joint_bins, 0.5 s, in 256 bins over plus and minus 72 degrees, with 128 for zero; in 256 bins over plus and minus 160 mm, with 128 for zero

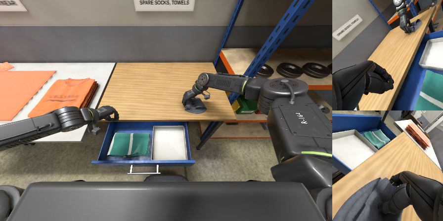R joints 82 30 -111 66 119 -51 -65, 567 -149 837, 0 -21 -98, 3 98 -21, 30, tips 12 16 105, 20 62 105, 5 55 106, -8 33 55, -18 32 50. L joints 77 86 -104 133 42 -34 41, 410 259 918, 10 -5 -99, -88 46 -11, 0, tips 13 -37 104, 20 -45 105, 5 -42 106, -8 -35 51, -18 -33 46. Torso joints 745. Base. Head 0 55. Camera 125 1 1404, 57 0 -82, 0 -100 0

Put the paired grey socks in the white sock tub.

128 129 128 128 128 128 127 0 130 144 122 127 118 125 128 118 124 128 128 126 128 128 126 128 128 128 128 128 128 128 0 128 128 128 128 128 128 128 128 128 128 128 128 128 128 128 128 128 128 128 128 128
